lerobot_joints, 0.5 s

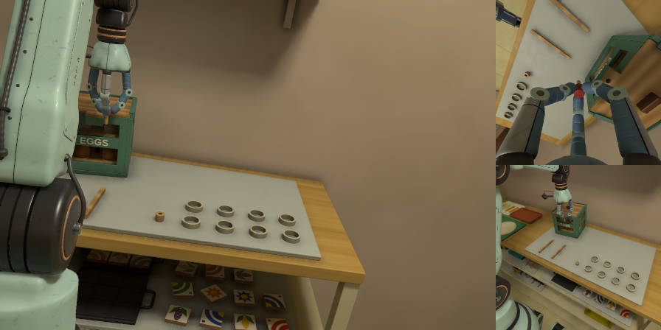R joints -2 10 87 -1 72 -2, 470 12 207, -1 -1 -100, 100 7 -1, 11, tips 0 -12 146, 13 7 146, -12 7 146. Torso joints 209. Base. Camera -518 -192 488, 93 -13 -35, -7 -98 18
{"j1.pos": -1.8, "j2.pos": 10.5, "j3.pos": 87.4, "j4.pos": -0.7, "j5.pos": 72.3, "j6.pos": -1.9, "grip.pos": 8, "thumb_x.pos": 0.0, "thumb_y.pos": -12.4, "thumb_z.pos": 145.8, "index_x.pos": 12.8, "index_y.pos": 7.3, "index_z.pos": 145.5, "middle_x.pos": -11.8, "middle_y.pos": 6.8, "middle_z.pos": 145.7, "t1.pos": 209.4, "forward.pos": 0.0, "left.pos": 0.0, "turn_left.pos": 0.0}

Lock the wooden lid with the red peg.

{"j1.pos": -5.6, "j2.pos": 16.7, "j3.pos": 74.6, "j4.pos": -1.0, "j5.pos": 78.6, "j6.pos": 2.3, "grip.pos": 0, "thumb_x.pos": 0.0, "thumb_y.pos": 0.0, "thumb_z.pos": 139.3, "index_x.pos": -4.1, "index_y.pos": -2.6, "index_z.pos": 135.6, "middle_x.pos": 4.3, "middle_y.pos": -2.5, "middle_z.pos": 135.7, "t1.pos": 209.4, "forward.pos": 0.1, "left.pos": 0.0, "turn_left.pos": 0.0}
